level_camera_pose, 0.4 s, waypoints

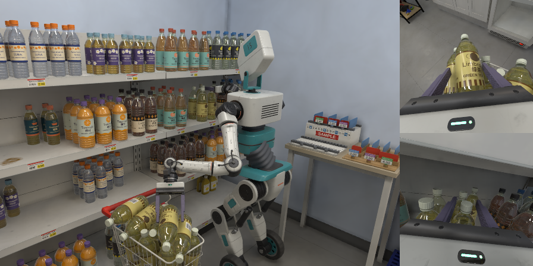R 84 283 2202, -61 7 79, 79 0 61, 60. L -113 732 1118, 6 73 -68, -100 4 -4, 98. Base. Camera 1423, 1 28 96, 100 -3 0
R521571801439507579579500561060 L472683530506573432400504496098 B500500500

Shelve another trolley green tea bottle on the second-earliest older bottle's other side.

L472689524505573432400504496098
